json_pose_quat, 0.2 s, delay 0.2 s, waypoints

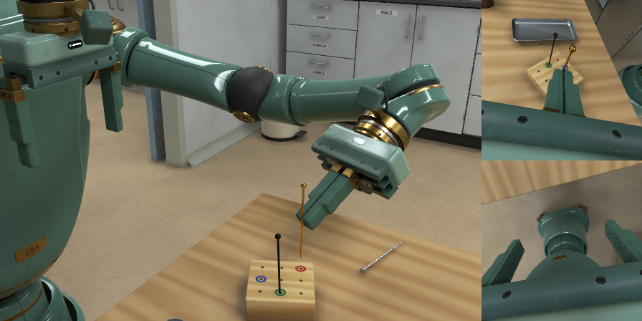R 407 -66 209, 0 0 -100, 0 -100 0, 110. L 632 82 102, -29 -79 -54, -94 34 0, 1. Camera 876 -425 430, -51 75 -41, 83 56 -2
{"right": {"position": [0.407, -0.066, 0.209], "rotation": [0.000, -1.000, 0.000, 0.001], "gripper": 0.110}, "left": {"position": [0.632, 0.082, 0.102], "rotation": [0.392, 0.504, -0.719, 0.274], "gripper": 0.001}}

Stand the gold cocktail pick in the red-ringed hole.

{"right": {"position": [0.406, -0.066, 0.209]}, "left": {"position": [0.633, 0.081, 0.091], "rotation": [0.389, 0.506, -0.720, 0.272], "gripper": 0.000}}
